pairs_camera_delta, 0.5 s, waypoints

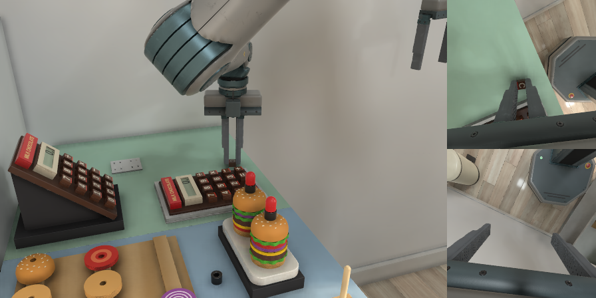R 574 -243 1117, 1 90 43, -81 25 -52, 128. L 21 22 982, 0 91 42, 100 0 0, 17. Base. Camera 460, 0 -90 -43

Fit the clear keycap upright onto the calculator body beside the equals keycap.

R: position x=+0 y=+0 z=+0 rotation rx=+0.0 ry=+0.0 rz=+0.1 | L: position x=+1 y=-28 z=-23 rotation rx=+0.1 ry=+19.8 rz=+9.3 grip=-17 | base forward=+0 left=+0 turn_left=+0.0
